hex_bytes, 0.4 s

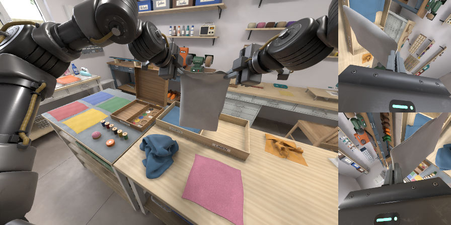R 227 131 441, -18 53 83, -14 82 -56, 3. L 53 130 483, 55 53 65, 14 -82 56, 3. Base. Camera 1448, 0 57 82, 100 0 0

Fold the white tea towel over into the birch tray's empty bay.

800800800800800800FFF7FD800803800800800FF1800800596
